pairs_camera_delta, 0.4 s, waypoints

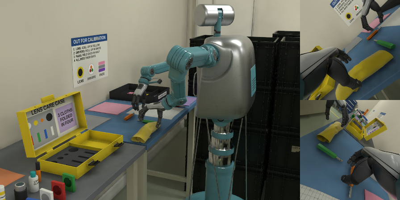R -58 42 2037, 0 97 26, -55 21 -81, 44, tips 15 18 124, 21 76 125, 4 76 125. L -2 112 1787, -28 89 37, 87 40 -28, 75, tips 15 -2 124, 21 -92 126, 4 -92 125. Base. Camera 1462, 1 -97 -26

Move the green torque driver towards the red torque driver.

R: position x=+8 y=+5 z=-13 rotation rx=+0.0 ry=-1.5 rz=-0.4 grip=+1 thumb thumb_x=+0 thumb_y=+0 thumb_z=+0 index index_x=+0 index_y=+0 index_z=+0 middle middle_x=+0 middle_y=-1 middle_z=+0 | L: position x=-8 y=-4 z=+0 rotation rx=-0.5 ry=+1.1 rz=-0.1 grip=-4 thumb thumb_x=+0 thumb_y=-3 thumb_z=+0 index index_x=+0 index_y=+1 index_z=+0 middle middle_x=+0 middle_y=+1 middle_z=+0
